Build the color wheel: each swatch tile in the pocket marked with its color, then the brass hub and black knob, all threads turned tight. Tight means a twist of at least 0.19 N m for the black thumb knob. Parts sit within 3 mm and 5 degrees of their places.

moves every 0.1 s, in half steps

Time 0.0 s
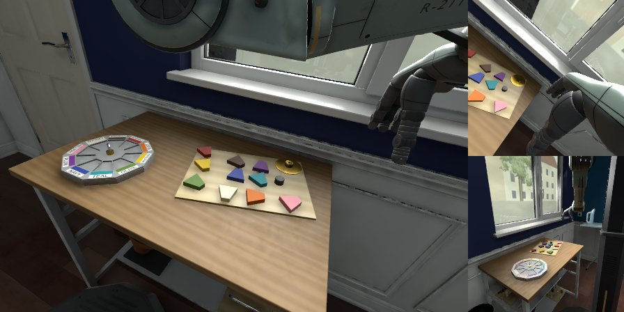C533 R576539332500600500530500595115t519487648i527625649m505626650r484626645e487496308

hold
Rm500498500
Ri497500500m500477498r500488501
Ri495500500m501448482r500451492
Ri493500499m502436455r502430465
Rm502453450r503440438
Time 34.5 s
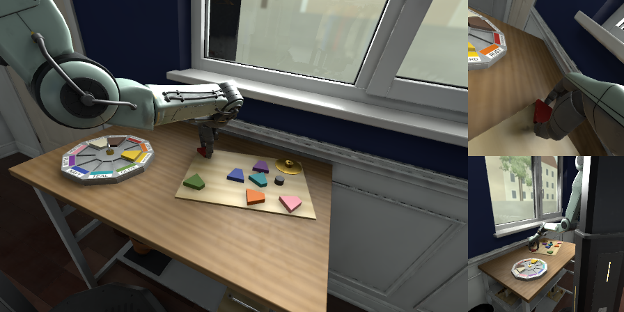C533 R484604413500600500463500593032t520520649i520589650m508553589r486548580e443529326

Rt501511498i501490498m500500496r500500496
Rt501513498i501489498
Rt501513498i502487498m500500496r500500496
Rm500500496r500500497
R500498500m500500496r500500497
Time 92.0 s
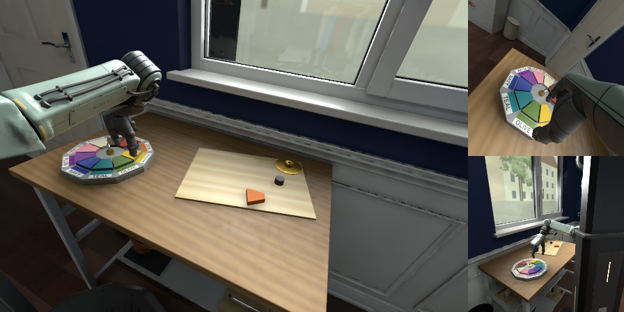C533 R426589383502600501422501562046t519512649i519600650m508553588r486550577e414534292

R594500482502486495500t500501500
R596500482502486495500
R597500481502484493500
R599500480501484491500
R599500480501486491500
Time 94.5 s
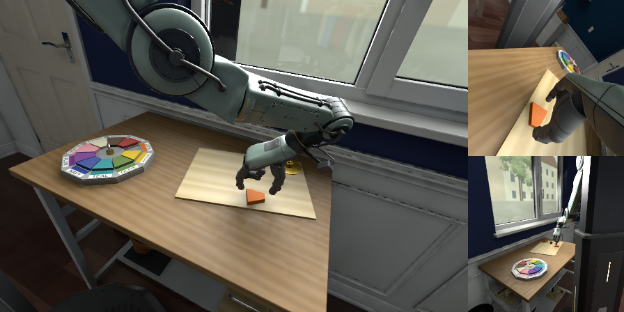C533 R526598357502599514401500512045t519512649i519600650m508552589r486548580e480512323

hold
Ri500499500
R500510500t500504500i500496500
R498522501t500505500i500495500
R500526500t500505500i500495500
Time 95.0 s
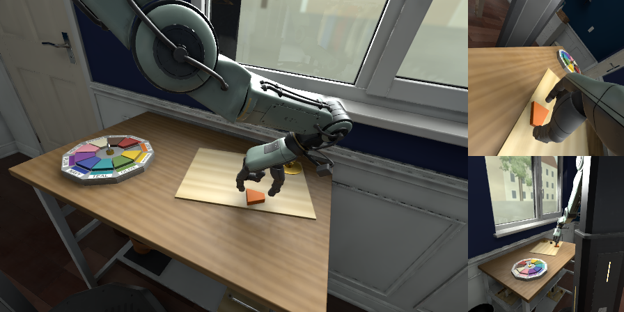C533 R526600357502599514401500512041t519515649i519597650m508552589r486548580e482511324

R501524502t500504500i500495500
R503514501t500504500i500495500
R500506500t500504500i500495500
Rt500504500i500495500
Rt500504500i500495500
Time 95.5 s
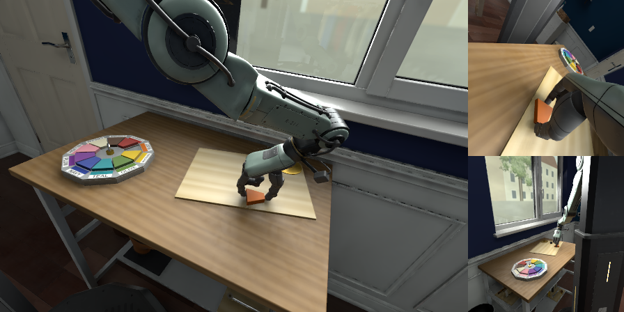C533 R526604357502599514401500512032t519521649i519590650m508552589r486548580e484508325

Rt501501500i501498500
R500500500t501506499i501493499m500500499r500500498
Rt501511498i501489498m500500496r500500496
Rt500513498i501488498
Rt501513498i502486498m500500496r500500496
R500492500i502486498m500500496r500500497
R500480500m500500496r500500497
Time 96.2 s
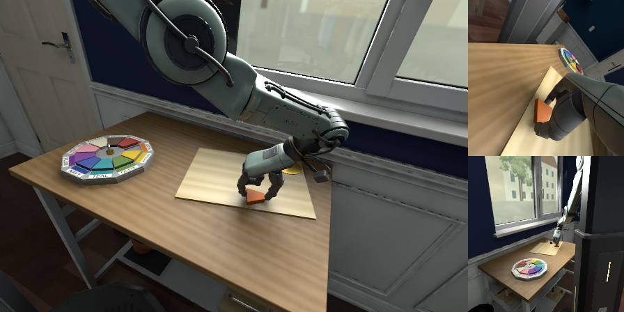C533 R526603357502599514401500512029t520522649i520588650m508552584r486548574e484509325

R501462502m500500496r500501497
R499446503500502500500
R492440507499508498500t500513498m500500496r500501497
R476454515499518498500
R456472525502530499500m500501497r500501497
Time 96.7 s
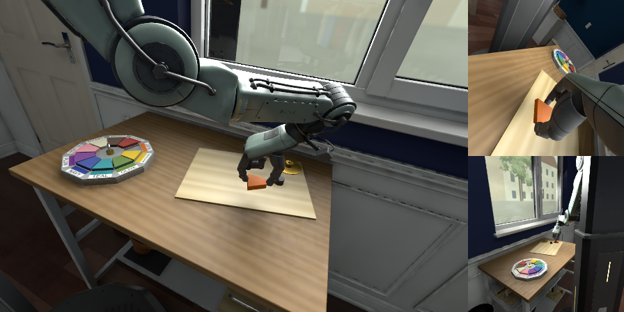C533 R524590359504599513402502519029t519522649i520588650m508552578r486550570e474517322

R438488534502544499500
R427498538500552500500
R419502541500558500500m500501499r500502499
R413502543500562500500
R408500545500566500500
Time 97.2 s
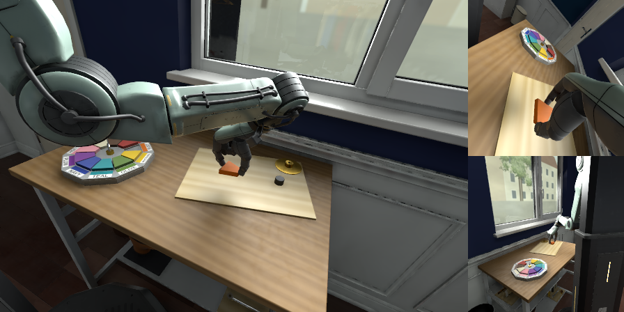C533 R507589368510599509419503558030t519522649i520588650m508554576r486551567e447530314

R407500547500566500500
R410502544502564499500
R415502542502562499500
R423500539503556501500
R432500534503550501500
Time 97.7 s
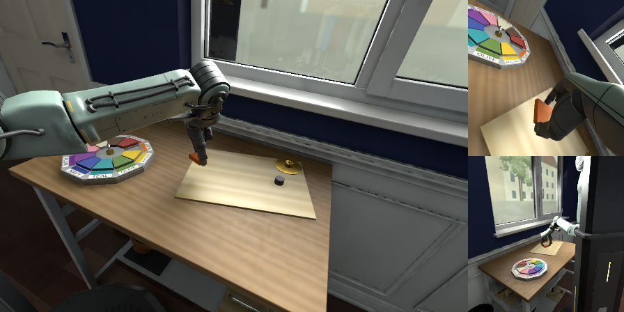C533 R481588381514599500470505595030t519522649i520588650m508554575r486552567e419535301

R437502532500546500500
R440502529500542500500
R446500526502538499500
R449500523502536499500
R449500523503536501500
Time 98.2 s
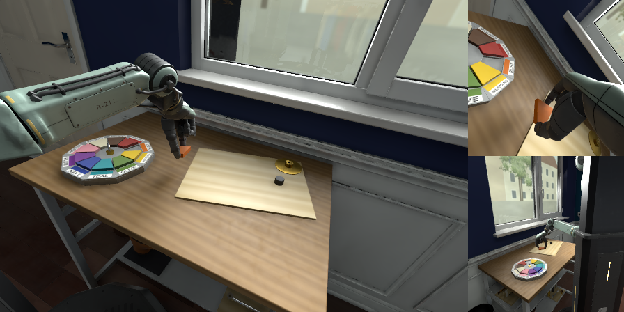C533 R465589388513599493510505599030t519522649i520588650m508554575r486552567e412534290

R451500523503534501500
R453500522502534499500
R452500520502534499500
R450500521503534501500
R448500521503534501500
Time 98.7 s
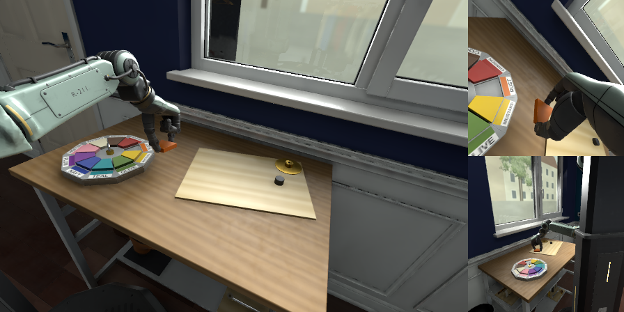C533 R452589394511599491541504591030t519522649i520588650m508554575r486552567e415533286

R449500523502536499500
R449500523500538500500
R444500523501540502500
R437500525500544500500
R431500528500548500500
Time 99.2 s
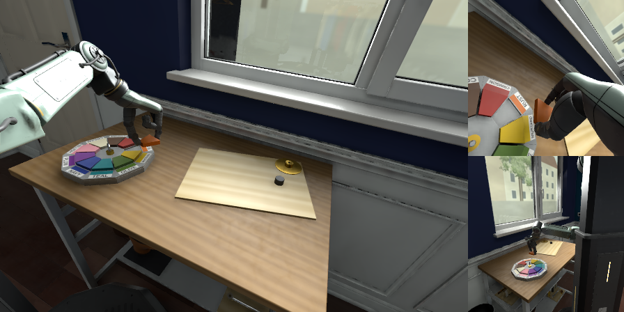C533 R438589399508599489569503572030t519522649i520588650m508554575r486552567e420535296

R431498528502546499500
R434498524501542497500
R452500515499532498500
R474500505500518500500
R489500500
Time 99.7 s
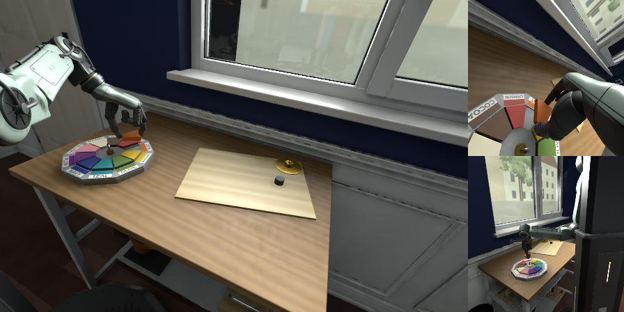C533 R422589405506599488591499542030t519522649i520588650m508554575r486552567e416534312

hold
R500500500498500501500
R501500502
hold
R502506499
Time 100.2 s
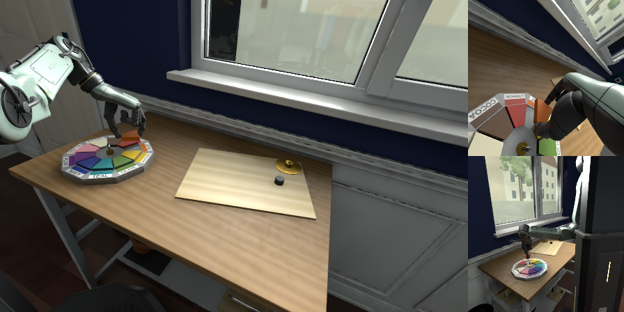C533 R421589405506599487591500541030t519522649i520588650m508554575r486552567e416534313

R503518497501498502500
R501530497
R500540500
R500538500
R500530500
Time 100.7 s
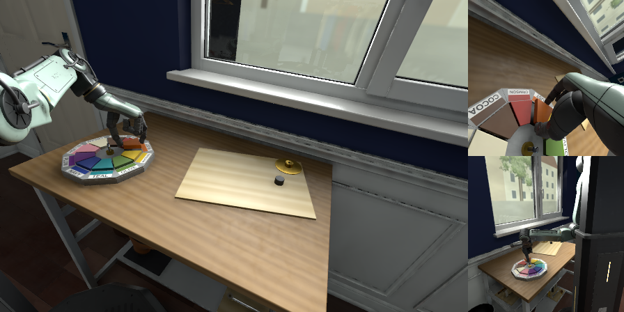C533 R421597404505599487591501542030t519522649i520588650m508554575r486552567e416534312

R500520500
R500512500
R500506500
hold
hold
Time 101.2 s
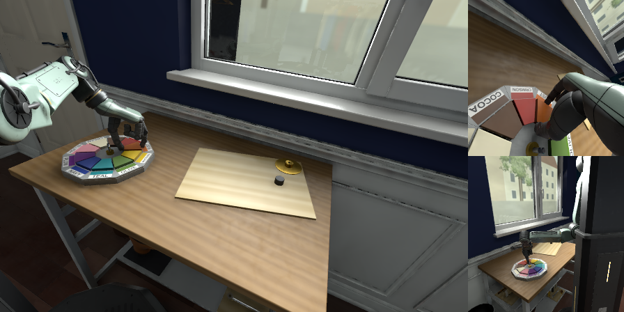C533 R421600404505599488591501542030t519522649i520588650m508554575r486552567e416534312

Rt501512498i501488498
R500500500500498500500t501505499i501495499
Rt500499500i501500500
Ri500501500
R500498500
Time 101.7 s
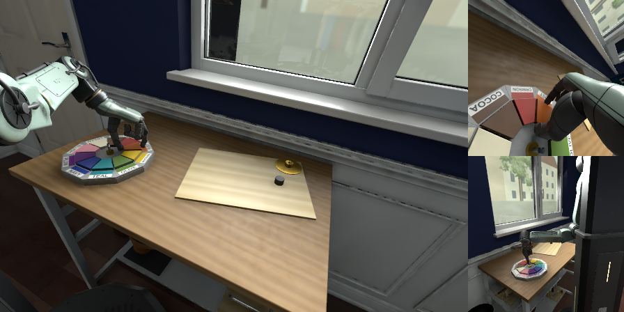C533 R421600404505599488590501543033t519520649i520590650m508554575r486552567e416534312

R500490500t500499500i500501500
R500454500t500498500i500502500
R499424498500502500500t500495500i500506500m500499502r500499502
R499444498t500496500m500499507r500498506
Rt500499500i500503500
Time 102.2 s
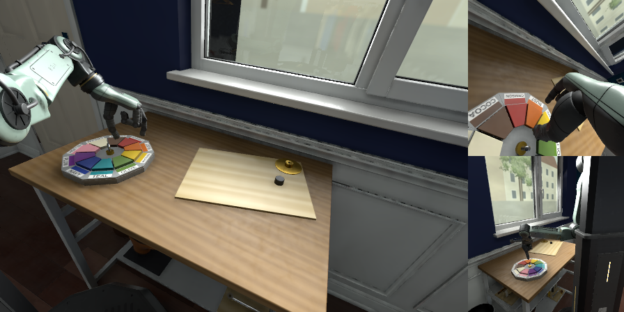C533 R421589404505599488591501542039t519516649i520595650m508553580r486550571e417534312

Rm500500507r500499506
Rm500500507r500499506
Rr500499505
Rt500497501i501505501m500500508
Rt500488502i504514502m499503526
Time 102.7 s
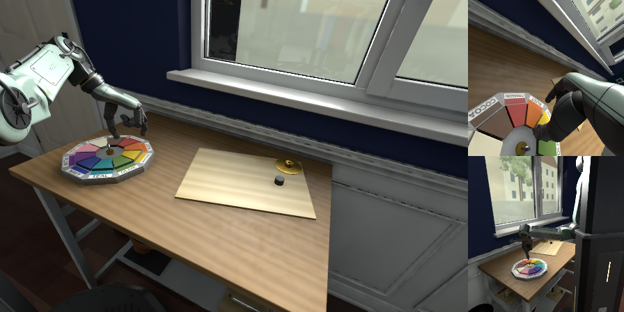C533 R421589404505599488591501542042t519515649i520599651m508553591r486549578e416534312

R500498500t500478500i506522500m498528550r500500501
Rt500476498i508519499m500556552
Rt500482497i508516497m501567533r500499501
Rm502542511
Rm501522501
